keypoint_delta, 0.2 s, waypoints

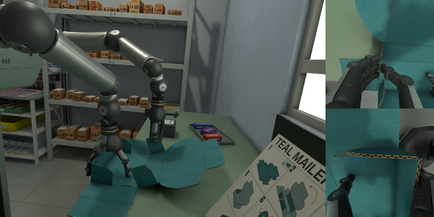R -165 401 659, 2 100 0, -99 2 12, 122, tips 0 -70 145, 23 68 147, 0 70 147, -23 68 147. L -8 336 841, 0 100 0, -12 0 -99, 0, tips 0 8 144, 23 -6 146, 0 -7 146, -23 -7 146. Base. Camera 1218, 2 23 97, 100 -7 0

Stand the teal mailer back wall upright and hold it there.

R503508499479503501509496498t500508502i500498501m500498500r500498501 L486501501517500499517500499t500480488i500509496m500511495r500510496 B500500500
